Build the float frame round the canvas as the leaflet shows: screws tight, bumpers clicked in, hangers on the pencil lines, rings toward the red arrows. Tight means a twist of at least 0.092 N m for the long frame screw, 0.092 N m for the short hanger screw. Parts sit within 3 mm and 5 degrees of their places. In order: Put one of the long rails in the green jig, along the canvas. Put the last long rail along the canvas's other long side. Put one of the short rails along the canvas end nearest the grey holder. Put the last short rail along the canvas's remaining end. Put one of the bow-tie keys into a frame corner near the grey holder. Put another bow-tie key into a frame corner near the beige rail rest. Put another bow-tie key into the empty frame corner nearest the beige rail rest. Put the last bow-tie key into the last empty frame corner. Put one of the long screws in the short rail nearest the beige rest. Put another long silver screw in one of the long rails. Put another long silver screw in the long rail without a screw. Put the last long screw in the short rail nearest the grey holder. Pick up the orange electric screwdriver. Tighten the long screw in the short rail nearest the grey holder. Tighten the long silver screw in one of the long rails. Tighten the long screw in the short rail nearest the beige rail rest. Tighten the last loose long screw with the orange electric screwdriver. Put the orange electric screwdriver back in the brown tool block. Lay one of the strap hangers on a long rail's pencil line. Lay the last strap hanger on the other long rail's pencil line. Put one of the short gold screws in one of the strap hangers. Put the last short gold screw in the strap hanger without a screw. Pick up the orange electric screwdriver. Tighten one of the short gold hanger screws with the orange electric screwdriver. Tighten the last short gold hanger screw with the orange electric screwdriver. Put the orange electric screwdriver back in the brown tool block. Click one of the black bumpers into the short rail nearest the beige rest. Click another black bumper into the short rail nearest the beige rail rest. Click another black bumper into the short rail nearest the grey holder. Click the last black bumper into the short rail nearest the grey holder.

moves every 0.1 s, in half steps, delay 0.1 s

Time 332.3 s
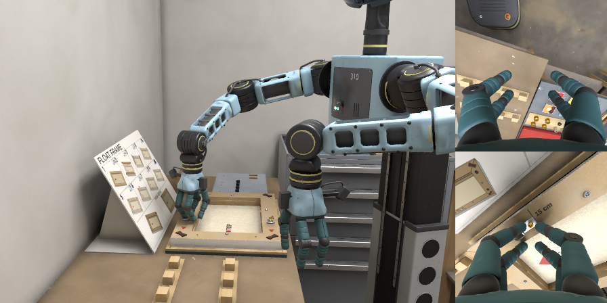C513 R473615551500600500562500578012t519486631i519514631m481515631r481486631e513531610 L534590441500600500523500403059t518538631i519462631m481462631r481538631e605522415

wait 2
R502476502t500487501i500513501m500512500r500487500
R500452508t500475501i500525501m500524500r500476500
R498428534500510500500t500476500i500525500m500524500r500476500
R493418566500520498500
R489418603500532498500m500508499
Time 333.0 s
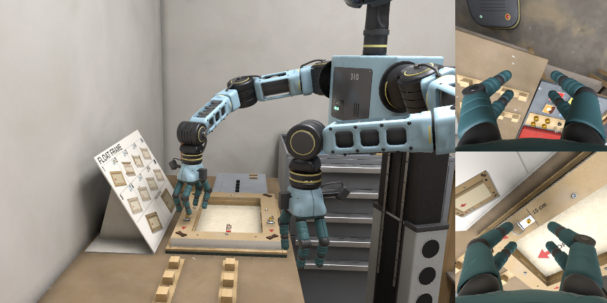C513 R473606553499600500565500576058t519462632i519536632m481536632r481464632e513528613 L533590441500600500523500403059t518538631i519462631m481462631r481538631e605522415

R486424627500540498500
R485432639500544498500i500501500
R485434643502544498500e544464590
R485434643502544498500
R485434643502544498500
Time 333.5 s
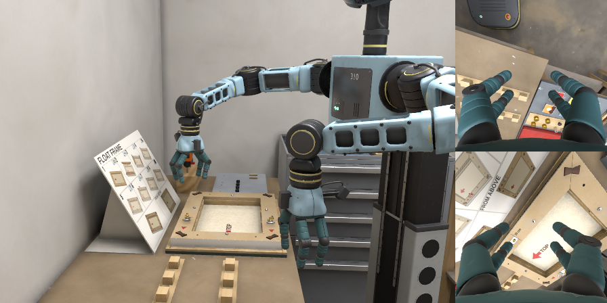C513 R469589583500600500586500552066t519459631i519541631m481541631r481460631e522518637 L533590441500600500523500403059t518538631i519462631m481462631r481538631e605522415

R485434643502546498500
R485434643502546500500
R485434643502546500500
R485436643502544500500
R485434641502544500500
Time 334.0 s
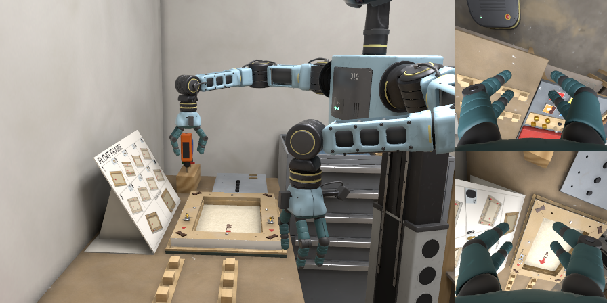C513 R466576610500600500597500524066t519459631i519541631m481541631r481460631e531515648 L534590441500600500523500403059t518538631i519462631m481462631r481538631e605522415

R485438641502542498500
R487446637502536498500
R486462633502528500500
R488478627502518500500
R488490617
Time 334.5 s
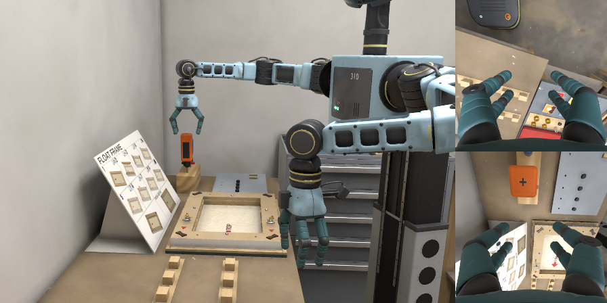C513 R462565642500600499600500496066t519459631i519541631m481541631r481460631e538513654 L533590441500600500523500403059t518538631i519462631m481462631r481538631e605522415

R493498594502504500500
R495502566
R498502536
R501500516
hold
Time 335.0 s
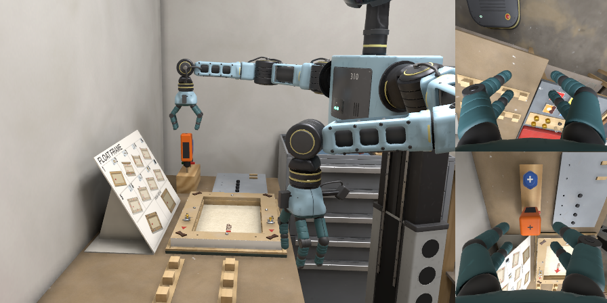C513 R461565656501600500600499494066t519459631i519541631m481541631r481460631e537513653 L533590441500600500523500403059t518538631i519462631m481462631r481538631e605522415

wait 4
R504498498
R504498496
hold
hold
hold
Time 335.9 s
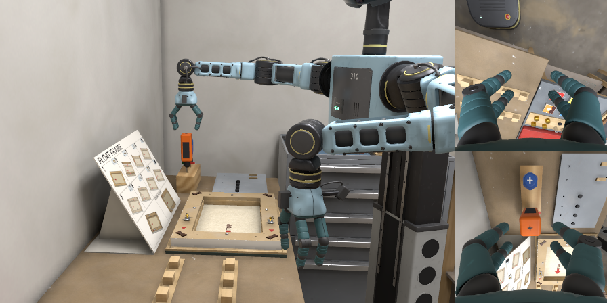C513 R461565656500600500600500494066t519459631i519541631m481541631r481460631e537513654 L533590441500600500523500403059t518538631i519462631m481462631r481538631e605522415

R502498500
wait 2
R500520502498500500500
R500546506496500500500
R500576504e494512496 Le498504500
R500594502
R502604500
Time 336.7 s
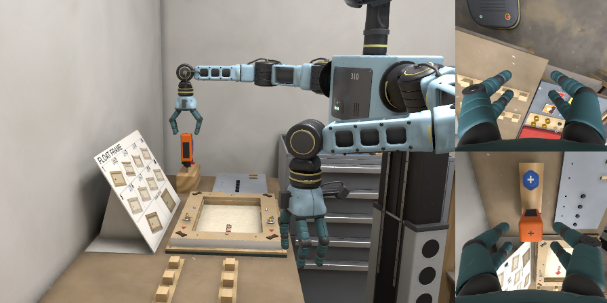C513 R460571656501600499600499494066t519459631i519541631m481541631r481459631e537515653 L533590441500600500523500403059t518538631i519462631m481462631r481538631e605522415

R504600500
R504576500
R504548498
hold
hold
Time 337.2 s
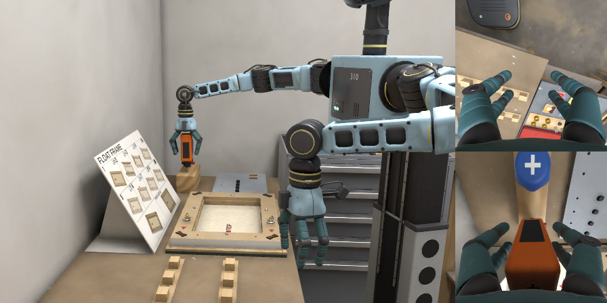C513 R460591656501600499600499494066t519459631i519541631m481541631r481459631e535519651 L533590441500600500523500403059t518538631i519462631m481462631r481538631e605522415

hold
R502500500
hold
Rt500505500i500495500m500495500r500504500
Ri500499500m500499500
Rt500505500r500504500
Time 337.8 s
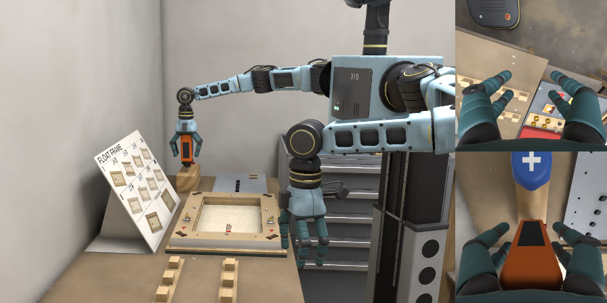C513 R460591656500600499600499494064t519460631i519540631m481540631r481460631e535520652 L533590441500600500523500403059t518538631i519462631m481462631r481538631e605522415

Rt500505500i500502500r500505500
Rt500505500r500505500
Rt500505500m500501500r500505500
Rt500505500r500505500
Rt500505500r500505500
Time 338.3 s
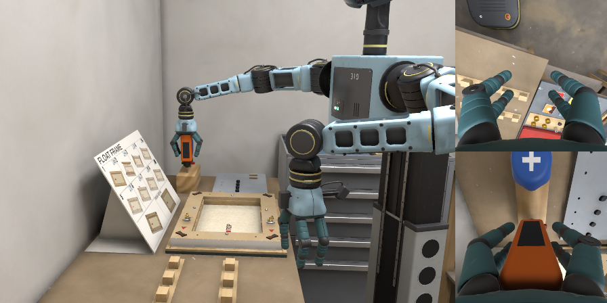C513 R460591656500600499600500494056t519468631i519540631m481540631r481467631e535520652 L533590441500600500523500403059t518538631i519462631m481462631r481538631e605522415

Rt500505500r500506500
Rt500505500r500506500
Rt500499500r500506500
Rt500499500r500506500
Rt500507498i500489499m500489499r500510497
